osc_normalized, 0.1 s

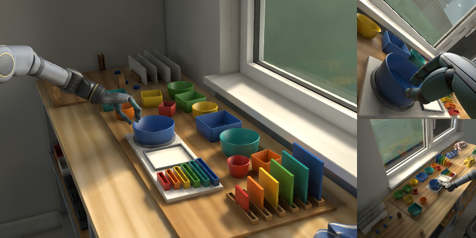R 572 341 93, 40 -11 -91, 81 -42 41, 12, tips 12 26 104, 14 50 105, 4 52 105. Base. Camera 345 -961 651, 25 88 -39, 96 -29 -4

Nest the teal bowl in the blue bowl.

[-0.001, 0.004, 0.037, 0.000, 0.000, 0.000, 0.38, 0.000, 0.000, 0.000, 0.000, 0.000, 0.000, 0.000, 0.000, 0.000, 0.000, 0.000, 0.000]
